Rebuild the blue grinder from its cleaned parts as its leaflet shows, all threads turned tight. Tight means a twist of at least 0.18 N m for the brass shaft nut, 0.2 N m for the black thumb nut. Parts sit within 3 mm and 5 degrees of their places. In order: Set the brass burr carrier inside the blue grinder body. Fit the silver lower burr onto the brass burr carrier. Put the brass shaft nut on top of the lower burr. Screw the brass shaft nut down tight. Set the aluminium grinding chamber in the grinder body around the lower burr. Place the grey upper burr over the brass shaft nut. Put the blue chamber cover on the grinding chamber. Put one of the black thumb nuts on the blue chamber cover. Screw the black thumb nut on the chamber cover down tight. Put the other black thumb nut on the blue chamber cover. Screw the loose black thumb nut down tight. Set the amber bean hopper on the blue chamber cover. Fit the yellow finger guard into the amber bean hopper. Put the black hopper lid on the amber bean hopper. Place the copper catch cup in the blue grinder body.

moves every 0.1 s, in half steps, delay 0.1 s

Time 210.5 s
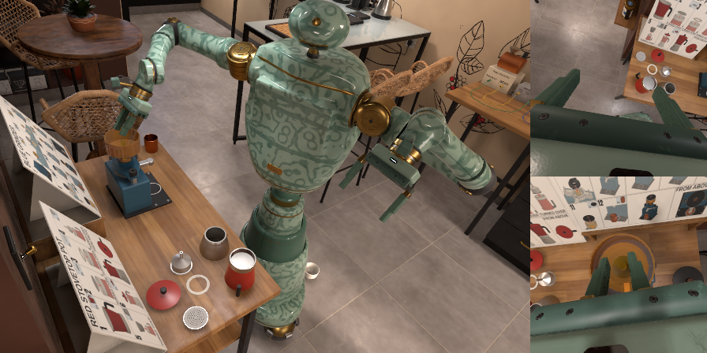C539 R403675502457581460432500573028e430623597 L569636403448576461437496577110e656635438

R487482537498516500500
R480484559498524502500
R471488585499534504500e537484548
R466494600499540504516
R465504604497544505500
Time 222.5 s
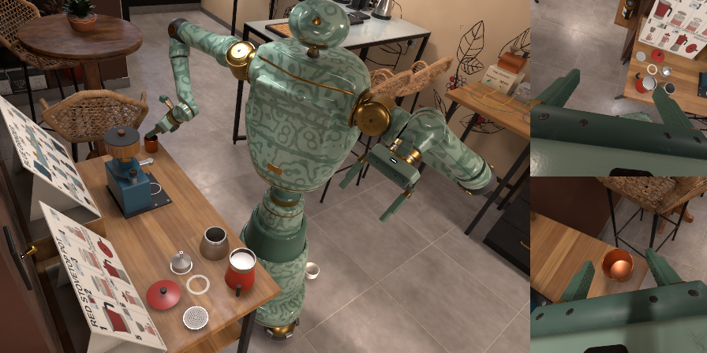C539 R408725581430568521528500596077e435624604 L569636403448576461437496577110e656635438

R498500500
R496508499
R491516496
R487526494
R485534495
R491536496
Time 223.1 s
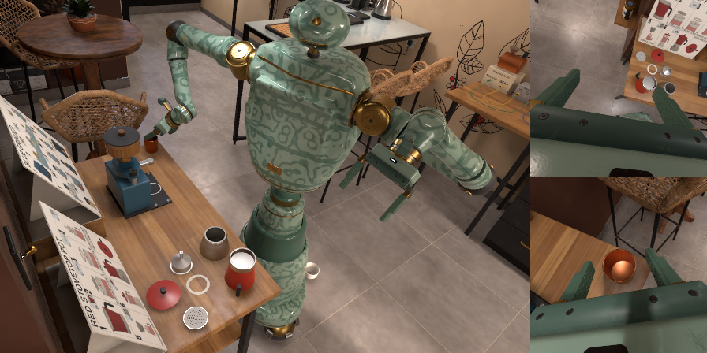C539 R406728580430568521528500596077e433626601 L569636403448576461437496577110e656635438

R498534498
R500526500
R500518500
R500510500
hold
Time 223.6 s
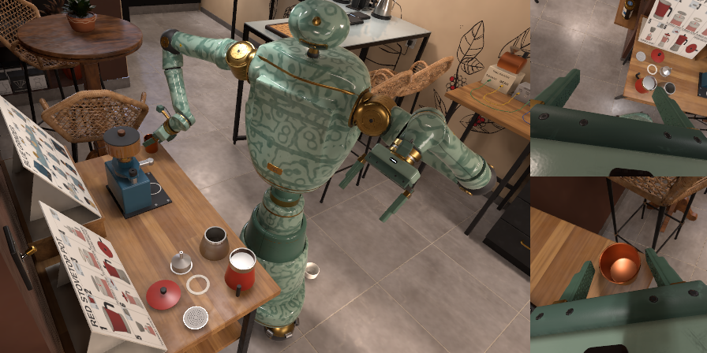C539 R405736579430568521528500596077e429632595 L569636403448576461437496577110e656635438

hold
R502500500498502500473
hold
R500500500500500500500
hold
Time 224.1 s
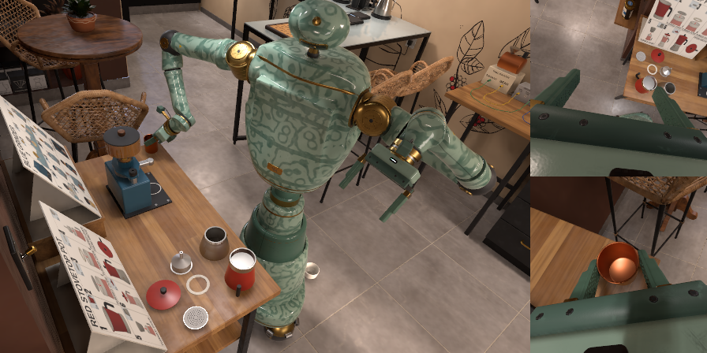C539 R405737579430568521529500596057e429633595 L569636403448576461437496577110e656635438

hold
R500500500500500500490
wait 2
R500490500
R500482498
R500472488500496500500
R501466471500490500500
R502468445500482500500
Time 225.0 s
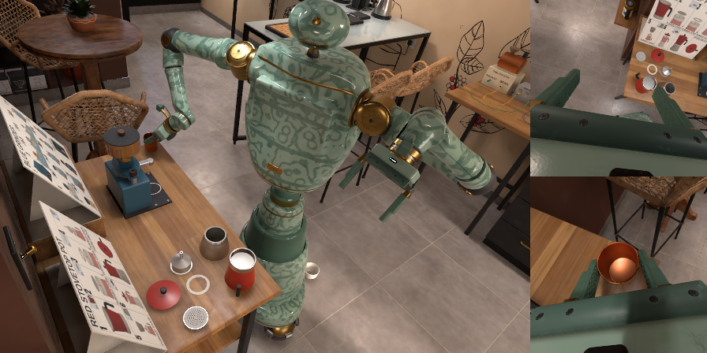C539 R405733578430569520528500596057e430630597 L569636403448576461437496577110e656635438

R501478418500476500500
R502486400500470500500
R505492387500466500500
R514494388498464500500
R525496394498462500500
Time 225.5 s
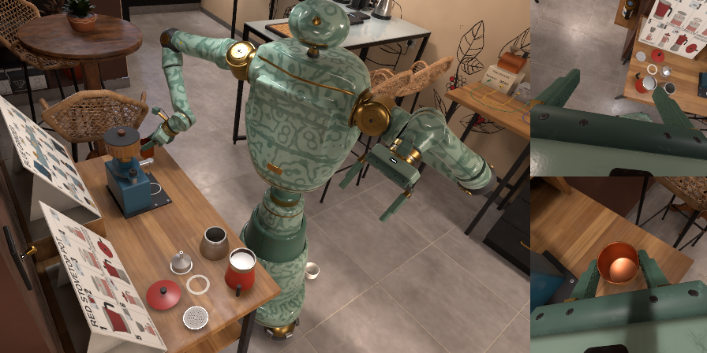C539 R405728556427569504505499600057e429632595 L569636403448576461437496577110e656635438

R546496406500462500500
R566498418500464500500
R581498430500464500500
R582500436498466500500
R565504445498472498500
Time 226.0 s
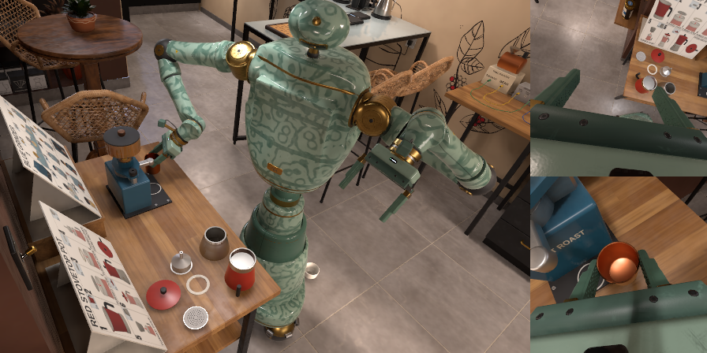C539 R419727532430568480472499596057e425639585 L569636403448576461437496577110e656635438

R538506452500480498500
R504508458500488500500
R477510464500494500500
R466512470
R465510476
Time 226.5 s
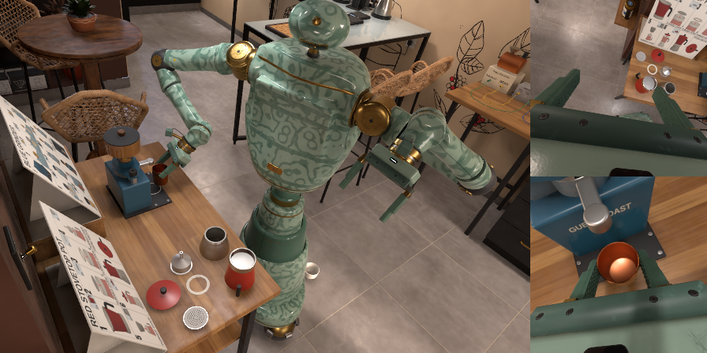C539 R426729520434568468457500590057e424645578 L569636403448576461437496577110e656635438

R472506483
R484502489
R493500495
hold
hold
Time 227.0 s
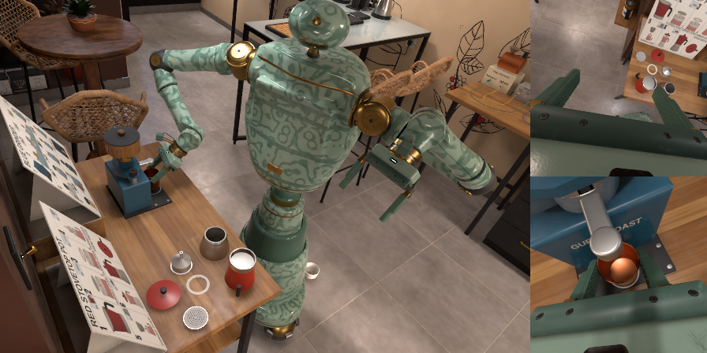C539 R420730515434568468456500590057e423644576 L569636403448576461437496577110e656635438

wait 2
R500502500498500502500
R500506500
R500514498498500502500
R500518498
R500516500
